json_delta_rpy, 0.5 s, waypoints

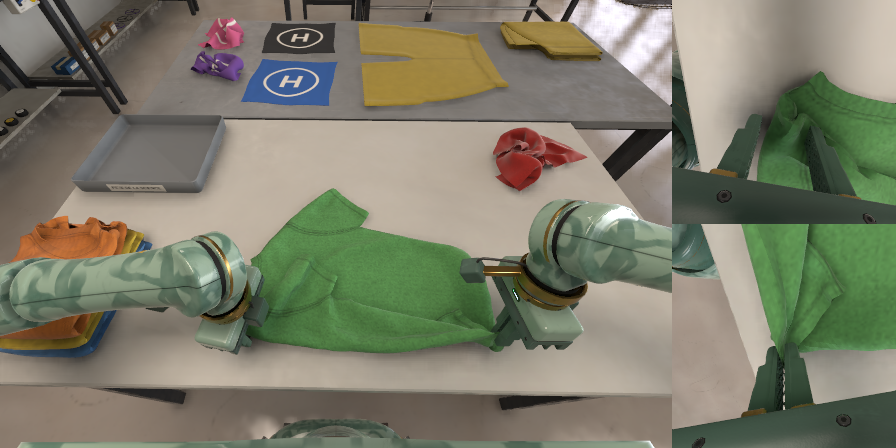R 281 -253 60, -20 0 -98, 98 -1 -20, 4. L 307 144 25, 3 0 -100, 98 -20 3, 42. Base. Head 0 54. Camera 159 0 516, 59 0 -81, 0 -100 0

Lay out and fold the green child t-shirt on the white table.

{"right": {"position": {"x": 0.1, "y": 0.2, "z": -0.5}, "grip": 0.05}, "left": {"position": {"x": 0.0, "y": 0.0, "z": -6.0}}, "base": {"forward": 0.1, "left": 0.2, "turn_left": 0.0}}
